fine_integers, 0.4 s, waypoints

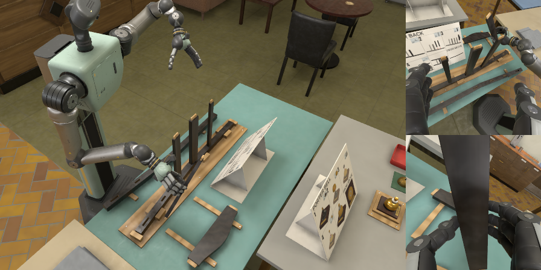R 598 -252 236, 88 -18 -44, 7 -87 49, 39, tips 0 -28 144, 23 28 146, 0 28 146, -23 28 146. L 422 234 527, 42 -60 -68, -74 -66 13, 126, tips 0 76 145, 23 -74 147, 0 -74 147, -23 -74 147. Base. Camera 914 -978 1375, -21 67 -71, 94 33 3
59751,-25171,23566,23233,4440,13709,3871,0,-2848,14400,2303,2788,14620,0,2793,14625,-2303,2799,14612,42202,23360,52659,23439,-9685,9426,12610,0,7575,14485,2303,-7410,14652,0,-7410,14652,-2303,-7410,14652,0,0,0

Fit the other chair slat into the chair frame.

52926,-23474,25452,23314,664,17333,2374,0,140,13207,2303,999,14121,0,998,14126,-2303,1104,14115,42200,23355,52663,23453,-9693,9440,12610,0,7576,14485,2303,-7410,14652,0,-7410,14652,-2303,-7410,14652,-17,20,2
